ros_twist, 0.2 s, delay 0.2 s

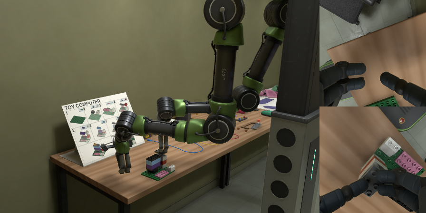R 446 91 83, 0 0 -100, -77 64 0, 11, tips 0 -15 129, 12 13 130, -12 13 131. L 447 331 67, 0 0 -100, 90 -44 0, 19, tips 0 19 129, 12 -18 131, -12 -17 130. Base. Camera -494 1161 672, 64 -72 -26, -74 -67 2

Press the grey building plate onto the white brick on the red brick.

right_twist: {linear: {x: -0.006, y: -0.003, z: -0.003}, angular: {x: 0.00, y: 0.00, z: 0.00}}
right_gripper: {position: 0.000}
right_thumb: {thumb_x: 0.000, thumb_y: 0.000, thumb_z: 0.000}
right_index: {index_x: 0.000, index_y: 0.000, index_z: 0.000}
right_middle: {middle_x: 0.000, middle_y: 0.000, middle_z: 0.000}
left_twist: {linear: {x: 0.000, y: 0.000, z: 0.000}, angular: {x: 0.00, y: 0.00, z: 0.00}}
left_gripper: {position: 0.020}
left_thumb: {thumb_x: 0.000, thumb_y: 0.000, thumb_z: 0.000}
left_index: {index_x: 0.000, index_y: 0.000, index_z: 0.000}
left_middle: {middle_x: 0.000, middle_y: 0.000, middle_z: 0.000}
cmd_vel: {linear: {x: 0.000, y: 0.000}, angular: {z: 0.00}}
